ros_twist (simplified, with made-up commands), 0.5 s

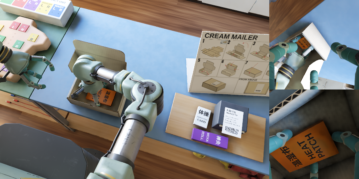R 476 -2 19, 0 0 -100, 86 51 0, 84, tips 0 -54 147, 40 24 146, -43 24 147. L 431 181 164, 6 -57 -82, 9 82 -56, 73, tips 0 45 147, 39 -22 147, -39 -22 147. Base. Camera 166 -278 921, 39 11 -92, 29 -96 1

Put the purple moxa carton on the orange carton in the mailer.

right_twist: {linear: {x: -0.001, y: 0.000, z: 0.055}, angular: {x: 0.00, y: 0.00, z: 0.00}}
right_gripper: {position: 0.095}
right_thumb: {thumb_x: 0.000, thumb_y: -0.002, thumb_z: 0.000}
right_index: {index_x: 0.013, index_y: 0.006, index_z: 0.000}
right_middle: {middle_x: -0.011, middle_y: 0.006, middle_z: 0.000}
left_twist: {linear: {x: 0.000, y: 0.000, z: 0.000}, angular: {x: 0.00, y: 0.00, z: 0.00}}
left_gripper: {position: 0.074}
left_thumb: {thumb_x: 0.000, thumb_y: 0.000, thumb_z: 0.000}
left_index: {index_x: 0.000, index_y: 0.000, index_z: 0.000}
left_middle: {middle_x: 0.000, middle_y: 0.000, middle_z: 0.000}
cmd_vel: {linear: {x: 0.000, y: 0.000}, angular: {z: 0.000}}
